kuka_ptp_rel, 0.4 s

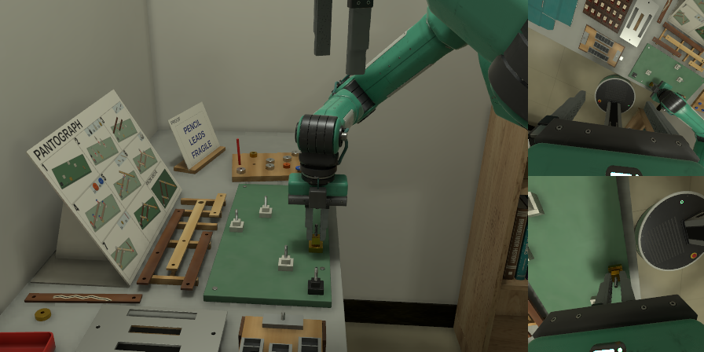R joints 29 41 -57 119 -133 98 -11, 424 -186 833, -1 -1 -100, -95 30 0, 15. L joints 91 26 -65 108 100 -114 85, 493 74 1237, 0 0 -100, 0 -100 0, 110. Torso joints 718. Base. Camera 723 698 1361, -20 -90 -40, -98 21 0

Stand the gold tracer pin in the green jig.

R: PTP_REL {A1 -0.49, A2 -0.01, A3 -0.42, A4 -0.77, A5 -0.67, A6 -1.03, A7 -0.35}
R: GRIP(0.0)
